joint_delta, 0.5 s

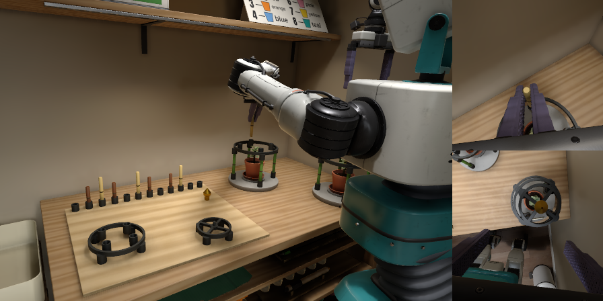R joints 140 26 -109 76 132 -106 48, 440 -160 431, 0 0 -100, 0 -100 0, 128. L joints 104 13 -102 53 -97 58 38, 760 105 263, 64 -7 -77, -11 -99 0, 11. Torso joints 393. Base. Camera -413 571 483, 92 -28 -28, -28 -96 5

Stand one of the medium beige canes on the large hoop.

L494500499503497495503489 B500500500
